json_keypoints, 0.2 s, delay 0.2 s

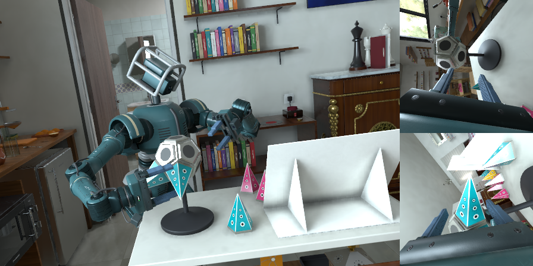R 548 -410 187, 42 90 11, -21 21 -95, 88. L 488 -127 233, 5 -91 -42, 7 42 -90, 58. Base. Camera 1257 -994 512, -68 70 -21, 73 67 -12
{"right": {"points": [497.6, -518.1, 173.9, 558.7, -421.4, 239.0, 536.3, -398.3, 135.6]}, "left": {"points": [481.3, -18.1, 283.6, 490.3, -110.4, 198.1, 484.9, -143.3, 268.5]}, "base": [0.0, 0.0, 0.000]}

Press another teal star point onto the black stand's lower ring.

{"right": {"points": [454.4, -559.5, 248.1, 514.6, -462.1, 313.1, 495.5, -440.8, 208.6]}, "left": {"points": [509.0, 68.9, 270.7, 552.1, 17.7, 157.3, 528.8, -55.8, 233.5]}}
